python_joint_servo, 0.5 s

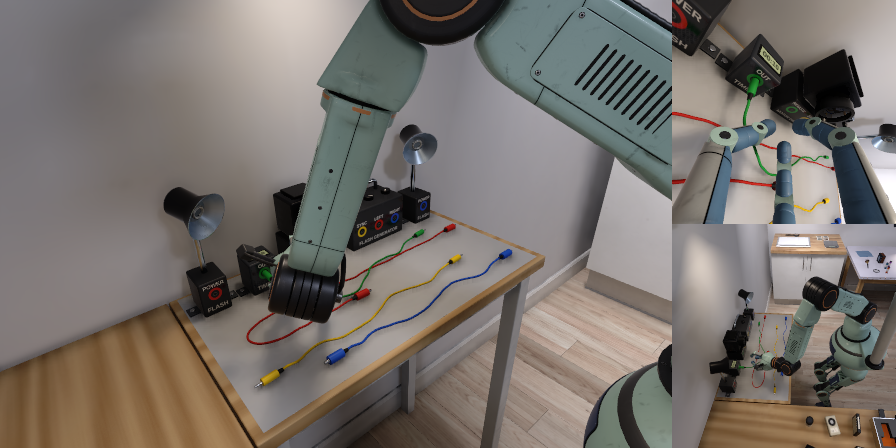R joints -39 44 111 75 -62 38, 527 190 92, 80 -41 -44, -20 -87 45, 23, tips 0 -19 147, 17 10 147, -17 10 147. Torso joints 279. Base. Camera -32 488 494, 73 -51 -46, -60 -80 -6
arm.servo_j([-0.681, 0.766, 1.946, 1.308, -1.087, 0.671])
arm.gripper.move(0.023)
arm.move_thumb(0.000, -0.019, 0.147)
arm.move_index(0.017, 0.010, 0.147)
arm.move_middle(-0.017, 0.010, 0.147)
torso.move(0.279)
base.move(0.000, 0.000, 0.000)

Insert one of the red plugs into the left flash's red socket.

arm.servo_j([-0.668, 0.820, 1.608, 1.991, -1.208, 0.399])
